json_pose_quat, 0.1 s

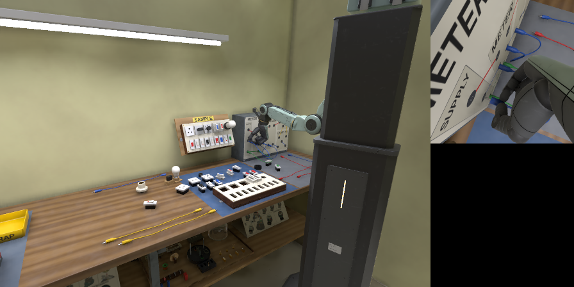R 243 649 140, -40 52 -76, 79 -23 -57, 0, tips 23 42 129, 24 66 132, 8 54 78, -13 50 70. Base. Camera -1071 -144 551, 74 62 -26, 65 -76 0
{"arm": {"position": [0.243, 0.649, 0.140], "rotation": [0.349, -0.783, -0.514, 0.024], "gripper": 0.000, "thumb": [0.023, 0.042, 0.129], "index": [0.024, 0.066, 0.132], "middle": [0.008, 0.054, 0.078], "ring": [-0.013, 0.050, 0.070]}, "base": [0.000, 0.000, 0.000]}

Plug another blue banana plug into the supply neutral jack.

{"arm": {"position": [0.244, 0.652, 0.141], "rotation": [0.349, -0.784, -0.514, 0.023], "gripper": 0.001, "thumb": [0.023, 0.045, 0.127], "index": [0.025, 0.063, 0.130], "middle": [0.008, 0.053, 0.078], "ring": [-0.014, 0.050, 0.070]}}
